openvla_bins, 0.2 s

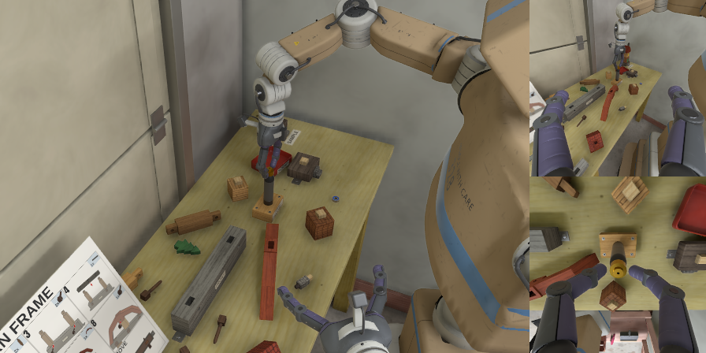R 11 -22 1391, -2 76 65, 44 -57 69, 28, tips 0 -22 146, 0 22 146. L 101 160 814, -17 -46 87, 98 -20 9, 126, tips 0 75 146, 0 -74 147. Base. Camera 1035, 3 -76 -65

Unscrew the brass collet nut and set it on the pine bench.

128 128 127 126 191 184 58 128 128 128 128 128 128 128 128 128 128 128 128 255 128 128 128 128 128 128 128 128 128
